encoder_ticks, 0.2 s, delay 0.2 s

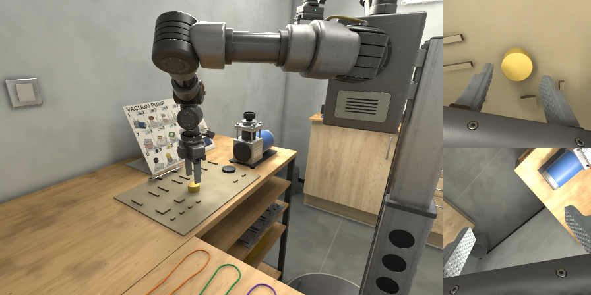R joints 170 37 -126 119 -84 61 -173, 337 -302 532, 0 0 -100, 53 85 1, 110. L joints 97 37 -126 102 -58 -1 -142, 503 305 64, 0 0 -100, -91 42 0, 57. Torso joints 818. Base. Camera -8 886 444, 53 -78 -34, -83 -56 0
3981,2469,619,3402,1098,2737,79,110,3150,2469,617,3207,1392,2038,436,57,818,0,0,2048

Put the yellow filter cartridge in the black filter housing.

3981,2468,619,3402,1098,2737,80,110,3120,2462,613,3186,1410,2023,424,57,818,0,0,2048
